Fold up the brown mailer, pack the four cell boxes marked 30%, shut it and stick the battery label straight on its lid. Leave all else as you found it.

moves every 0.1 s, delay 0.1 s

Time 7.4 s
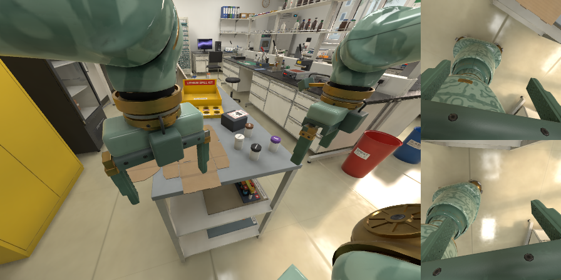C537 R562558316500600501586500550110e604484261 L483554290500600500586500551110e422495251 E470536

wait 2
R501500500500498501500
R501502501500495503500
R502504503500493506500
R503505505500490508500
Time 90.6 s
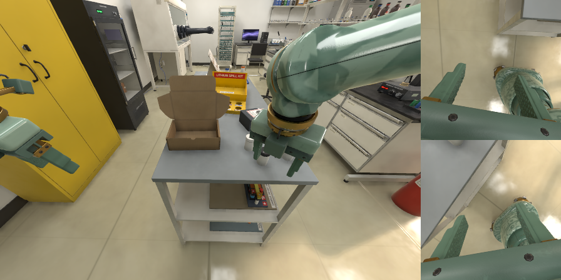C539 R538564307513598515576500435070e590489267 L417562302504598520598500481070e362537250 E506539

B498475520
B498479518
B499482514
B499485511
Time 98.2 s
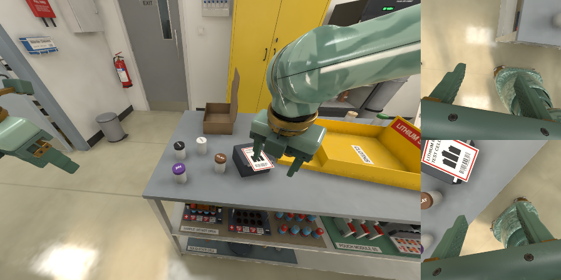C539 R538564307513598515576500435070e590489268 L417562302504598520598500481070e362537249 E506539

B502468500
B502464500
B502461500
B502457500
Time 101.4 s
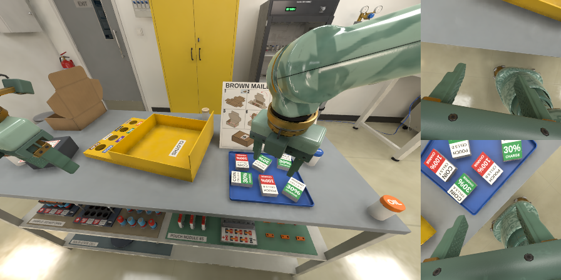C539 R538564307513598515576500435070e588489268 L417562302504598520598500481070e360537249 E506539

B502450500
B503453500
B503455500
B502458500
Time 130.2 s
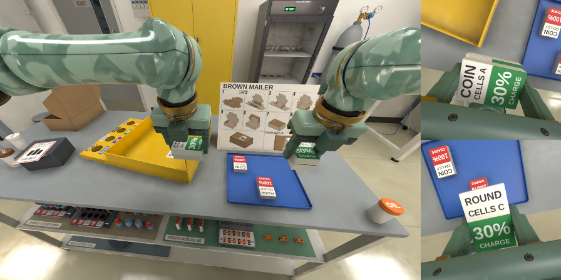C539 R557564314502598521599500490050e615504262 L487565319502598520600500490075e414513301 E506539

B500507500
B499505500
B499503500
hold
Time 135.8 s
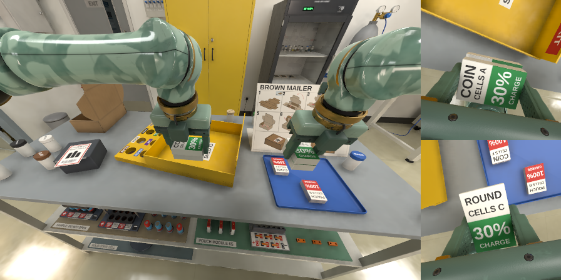C539 R557564314502598520599500490050e614504262 L487565319502598520600500490075e414513301 E506539

B500507501
B500506500
B500504499
B500503500
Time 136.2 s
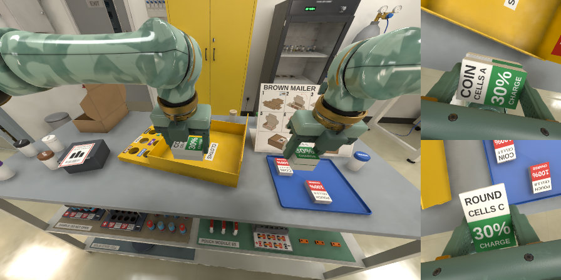C539 R557564314502598521599500490050e614504262 L487565319502598520600500490075e414513301 E506539

hold
hold
B500502500
B500504500
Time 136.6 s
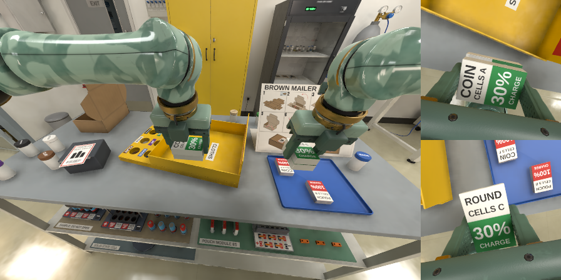C539 R557564314502598521599500490050e614504262 L487565319502598520600500490075e414513301 E506539

B500505500
B500506500
B500508500
B500509500
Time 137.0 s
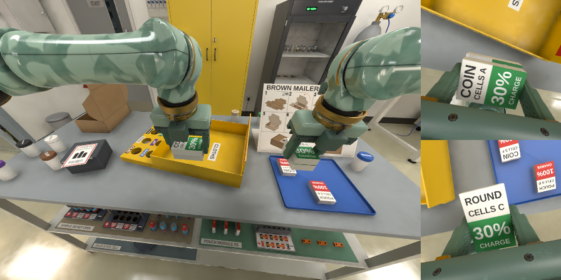C539 R557564314502598521599500490050e614504262 L487565319502598520600500490075e414513301 E506539

B500509500
B500509500
B500510500
B499510500
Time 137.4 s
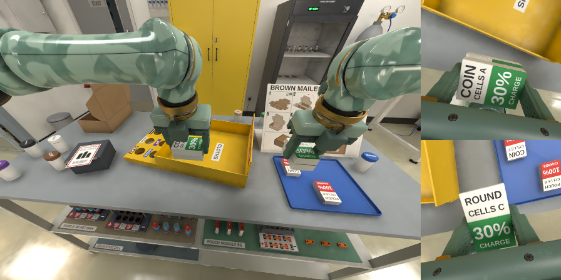C539 R557564314502598521599500490050e614504262 L487565319502598520600500490075e414513301 E506539

B499510500
B500509500
B500508500
B500507500
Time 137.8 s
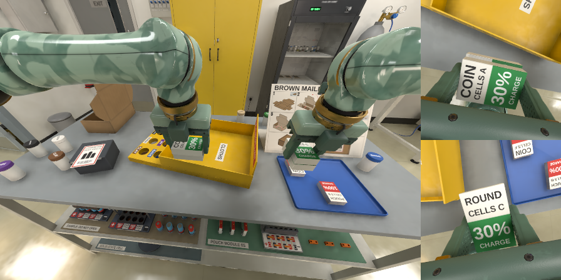C539 R557564314502598521599500490050e615504262 L487565319502598521600500490075e414514301 E506539

B500506500
B500504500
B500503500
hold
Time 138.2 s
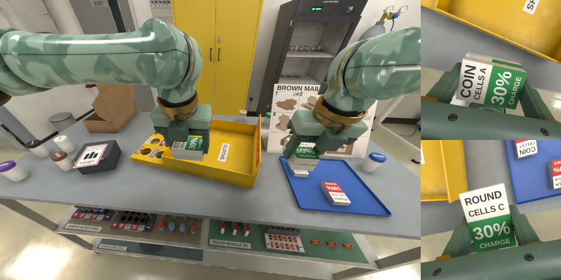C539 R557564314502598521599500490050e614504262 L487565319502598520600500490075e414514301 E506539

hold
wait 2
B500501500
hold
B500502500
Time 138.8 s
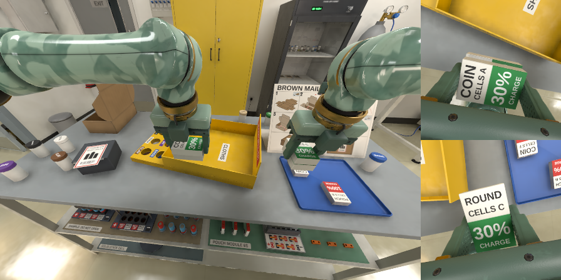C539 R557564314502598521599500490050e614504262 L487565319502598520600500490075e413513301 E506539

B500502500
B500503500
B500503500
B500503500
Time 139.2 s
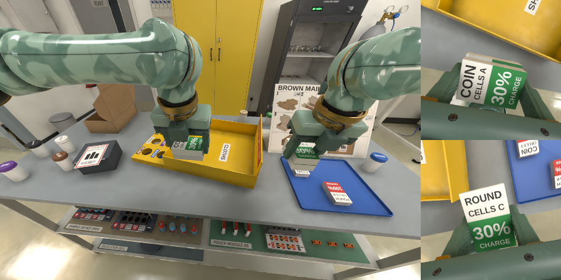C539 R557564314502598521599500490050e614504262 L487565319502598520600500490075e413513301 E506539

B500503500
B500503500
B500504500
B500504500
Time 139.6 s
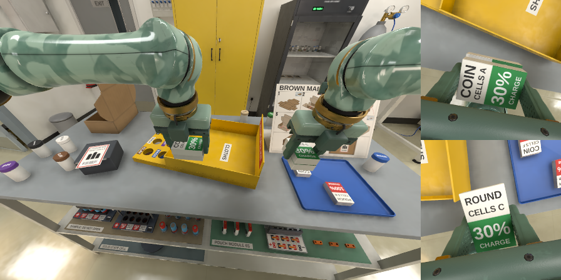C539 R557564314502598521599500490050e614504262 L487565319502598520600500490075e414513301 E506539

B500504500
B500505500
B500505500
B500505500
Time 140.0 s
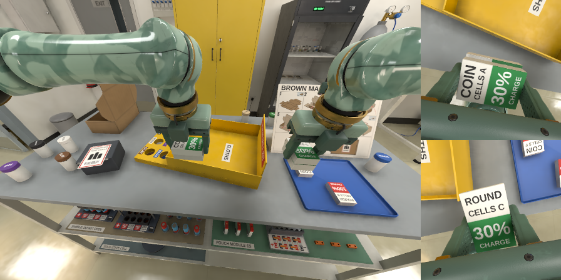C539 R557564314502598521599500490050e614504262 L487565319502598520600500490075e413513301 E506539

B500506500
B500506500
B500506500
B500506500
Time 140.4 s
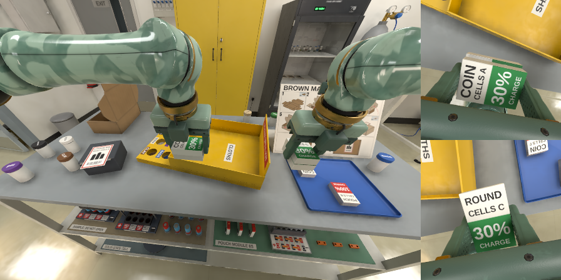C539 R557564314502598521599500490050e614504262 L487565319502598520600500490075e414513301 E506539

B499507500
B499507500
B500507500
B500508501
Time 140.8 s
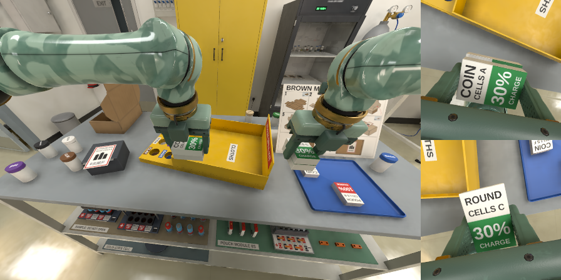C539 R557564314502598521599500490050e614504262 L487565319502598520600500490075e414513301 E506539

B500508500
B500508500
B500508500
B500509500
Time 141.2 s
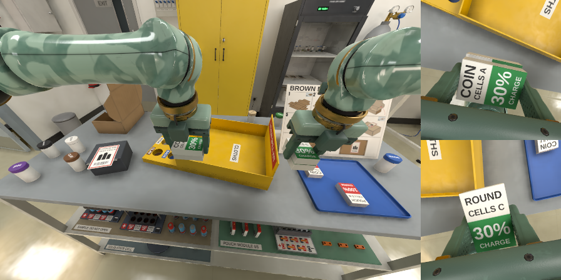C539 R557564314502598521599500490050e614504262 L487565319502598520600500490075e414513301 E506539

B500509500
B500509500
B500510500
B500510500
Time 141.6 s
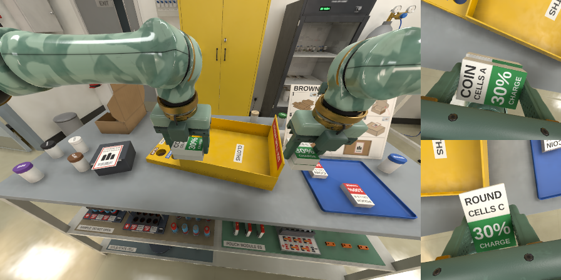C539 R557564314502598521599500490050e614504262 L487565319502598520600500490075e414513301 E506539

B500510500
B500510500
B500510500
B499511500
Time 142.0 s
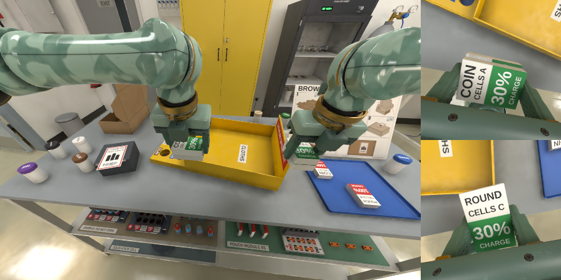C539 R557564314502598521599500490050e614504262 L487565319502598520600500490075e414513301 E506539

B499511500
B500511500
B500511500
B500512500
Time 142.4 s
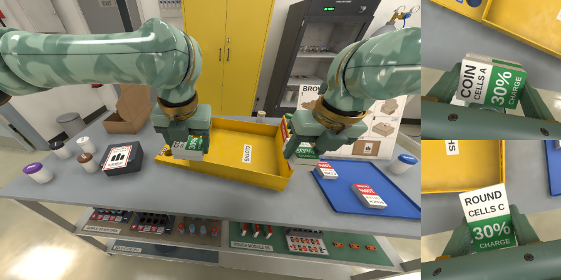C539 R557564314502598521599500490050e614504262 L487565319502598521600500490075e414514301 E506539

B500512501
B500512500
B500512500
B500513500
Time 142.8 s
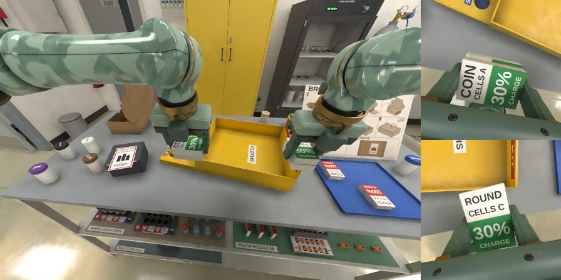C539 R557564314502598521599500490050e614504262 L487565319502598520600500490075e414514301 E506539

B500513500
B500513500
B499513500
B499514500
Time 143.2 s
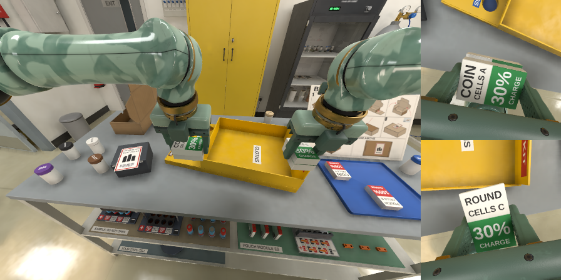C539 R557564314502598521599500490050e614504262 L487565319502598520600500490075e414514301 E506539

B500514500
B500514500
B500514500
B500514500
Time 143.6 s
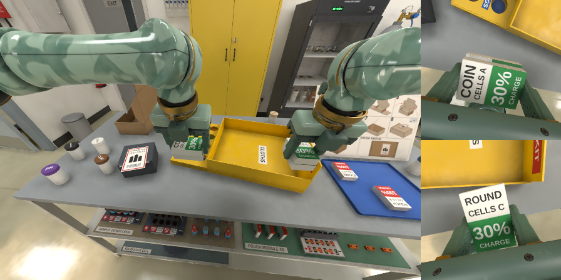C539 R557564314502598521599500490050e614504262 L487565319502598520600500490075e414513301 E506539

B500514500
B500515500
B500515501
B499515501
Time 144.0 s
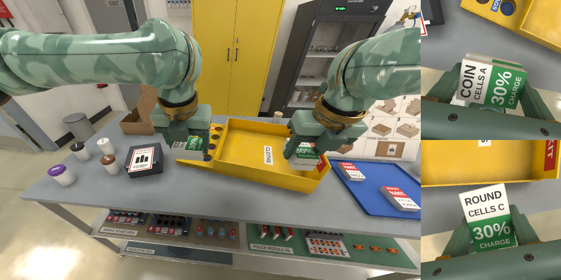C539 R557564314502598521599500490050e614504262 L487565319502598520600500490075e413514301 E506539

B499515500
B500515500
B500515500
B500516500
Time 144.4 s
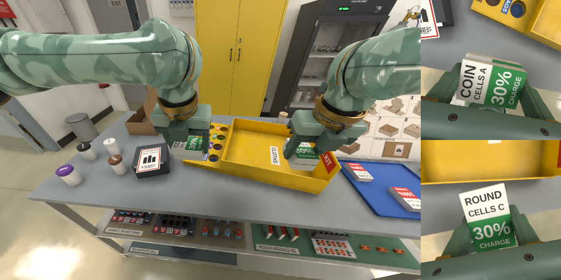C539 R557564314502598521599500490050e614504262 L487565319502598521600500490075e414514301 E506539

B500516500
B500516500
B500516500
B500516500
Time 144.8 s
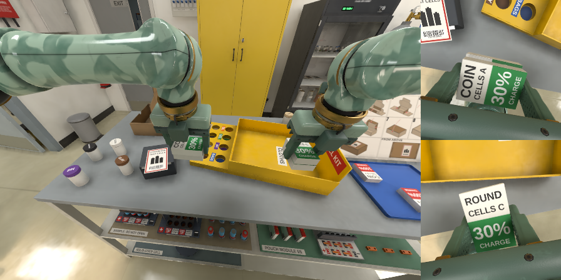C539 R557564314502598521599500490050e614504262 L487565319502598520600500490075e414514301 E506539

B499516500
B499516500
B500516500
B500516500
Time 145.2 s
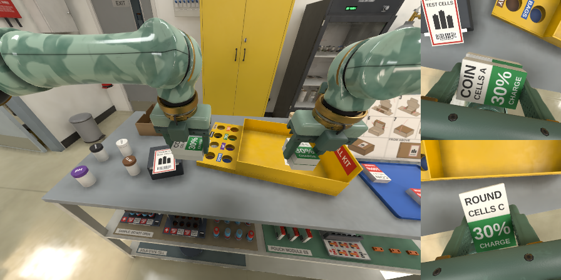C539 R557564314502598521599500490050e614504262 L487565319502598520600500490075e414514301 E506539

B500517500
B500517500
B500517500
B500517500
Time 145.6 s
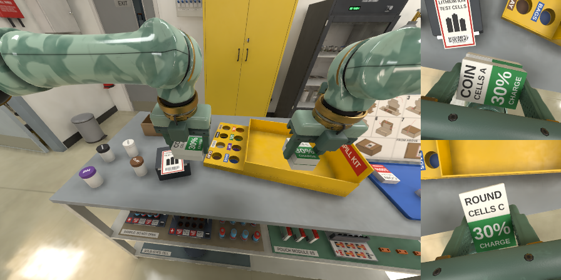C539 R557564314502598521599500490050e614504262 L487565319502598520600500490075e414513301 E506539

B500517500
B499517501
B499517501
B500517500
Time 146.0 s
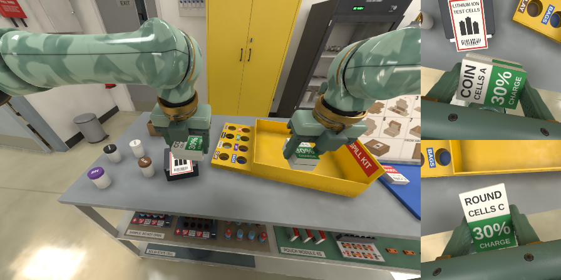C539 R557564314502598520599500490050e614504262 L487565319502598520600500490075e414513301 E506539

B500517500
B500518500
B500518500
B500518500
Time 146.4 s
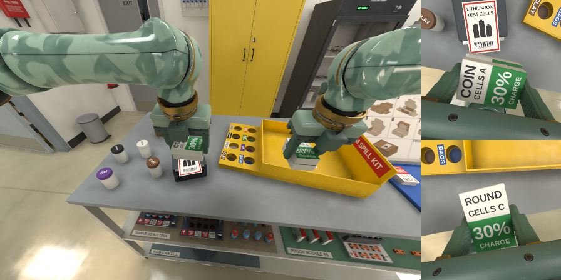C539 R557565314502598520599500490050e614504262 L487565319502598520600500490075e413513301 E506539

B499517500
B499517500
B500518500
B500518500
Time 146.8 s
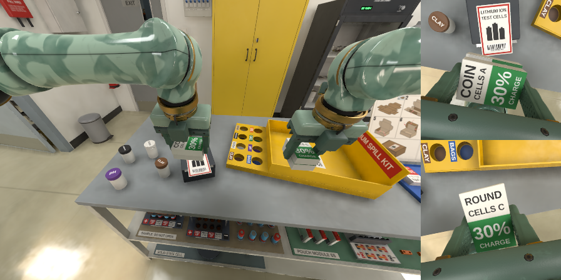C539 R557564314502598521599500490050e614504262 L487565319502598520600500490075e413513301 E506539

B500518500
B500517500
B500518500
B500518500
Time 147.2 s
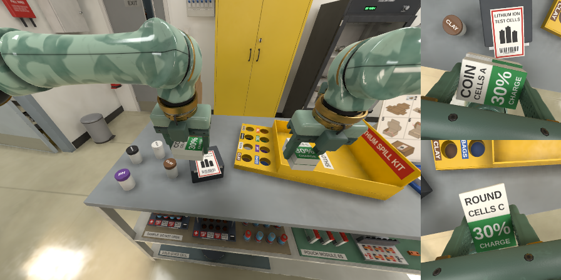C539 R557564314502598521599500490050e614504262 L487565319502598520600500490075e414513301 E506539

B500518500
B499518501
B499518500
B500517500
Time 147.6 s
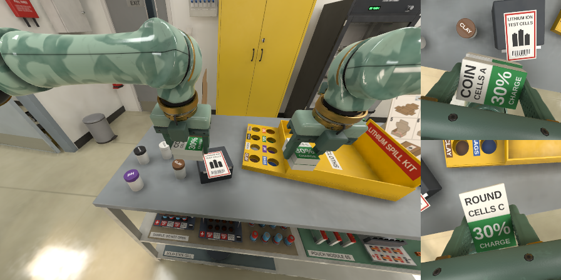C539 R557564314502598520599500490050e614504262 L487565319502598520600500490075e414513301 E506539

B500517500
B500518500
B500518500
B500517500
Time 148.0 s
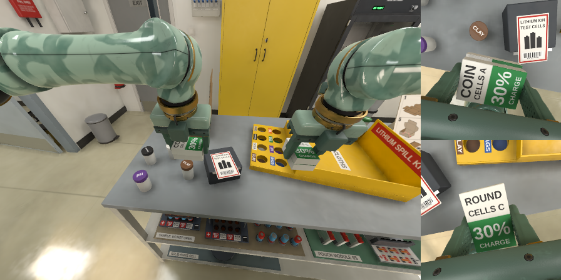C539 R557564314502598520599500490050e614504262 L487565319502598520600500490075e413513301 E506539

B499517500
B499518500
B500517500
B500517500
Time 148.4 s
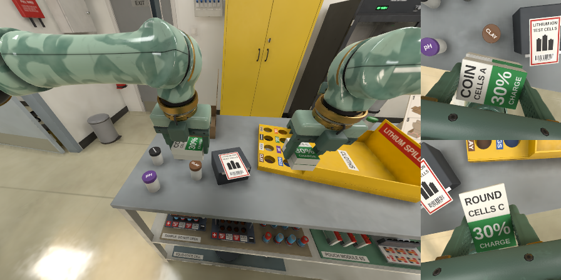C539 R557564314502598521599500490050e614504262 L487565319502598520600500490075e413513301 E506539

B500517501
B500518500
B500518500
B500517500
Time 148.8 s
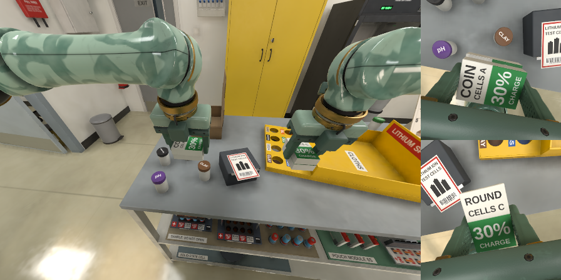C539 R557564314502598521599500490050e614504262 L487565319502598520600500490075e413513301 E506539

B500517500
B499517500
B499517500
B500516500
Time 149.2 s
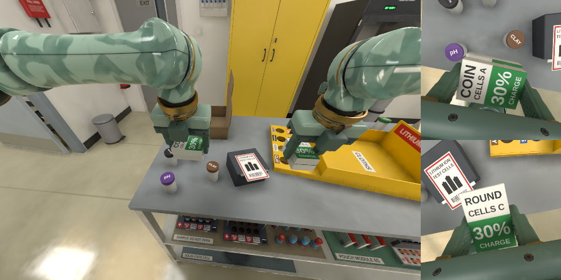C539 R557565314502598520599500490050e614504262 L487565319502598520600500490075e413513301 E506539

B500516500
B500516500
B500517500
B500517501
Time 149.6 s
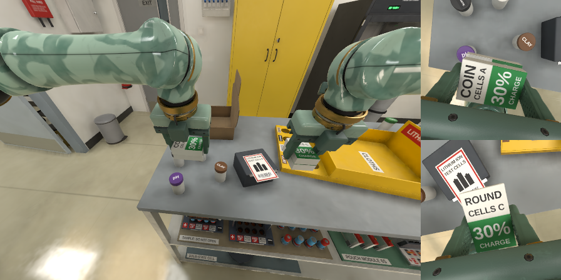C539 R557564314502598520599500490050e614504262 L487565319502598520600500490075e413513301 E506539

B499516501
B499516500
B500516500
B500516500
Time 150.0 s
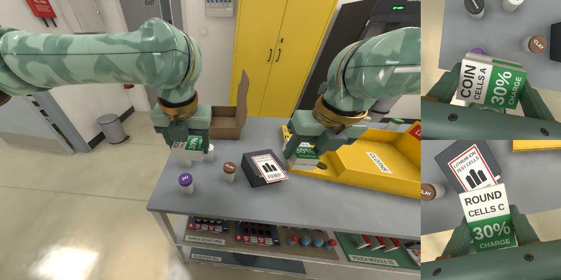C539 R557564314502598520599500490050e614504262 L487565319502598520600500490075e413513301 E506539

B500515500
B500515500
B500515500
B500515500
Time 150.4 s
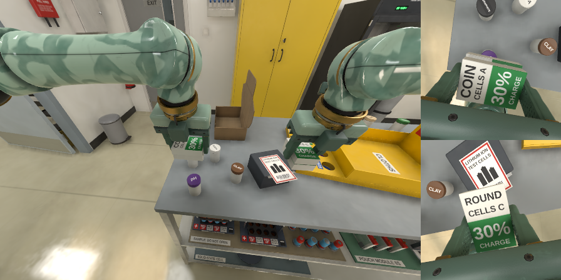C539 R557564314502598521599500490050e614504262 L487565319502598520600500490075e414513301 E506539

B500515500
B499515500
B499515500
B500515500
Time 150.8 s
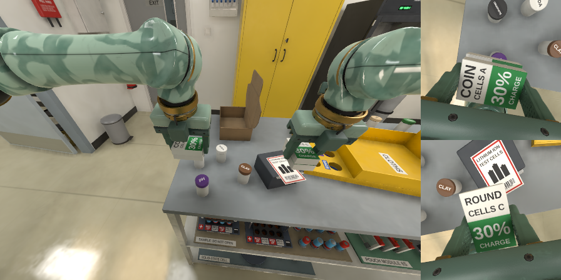C539 R557564314502598520599500490050e614504262 L487565319502598520600500490075e414513301 E506539

B500514500
B500514500
B500514500
B500514500
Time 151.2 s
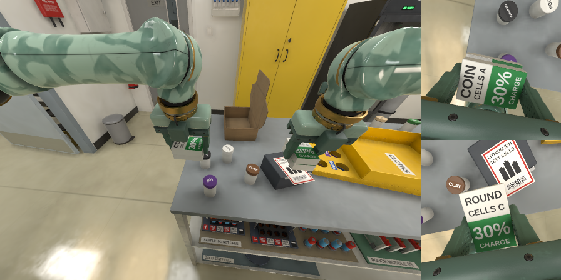C539 R557564314502598520599500490050e614504262 L487565319502598520600500490075e413513301 E506539

B500513500
B500513500
B500513500
B499513500
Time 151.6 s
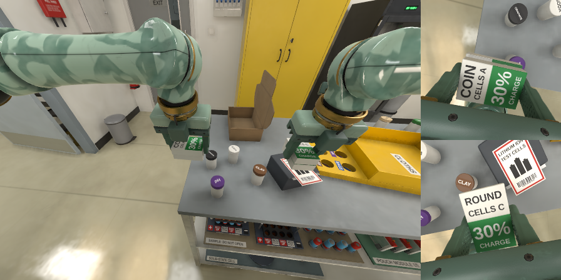C539 R557564314502598521599500490050e614504262 L487565319502598520600500490075e414513301 E506539

B499513501
B500512501
B500512500
B500512500
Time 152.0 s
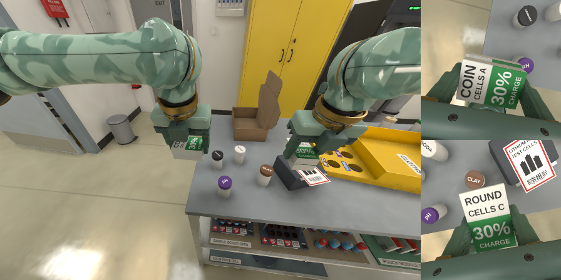C539 R557564314502598521599500490050e614504262 L487565319502598521600500490075e414514301 E506539

B500512500
B500511500
B500511500
B500511500
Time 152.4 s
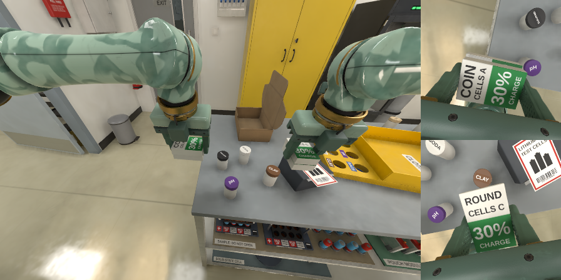C539 R557564314502598521599500490050e614504262 L487565319502598520600500490075e414514301 E506539

B500511500
B500511500
B500511500
B500510500
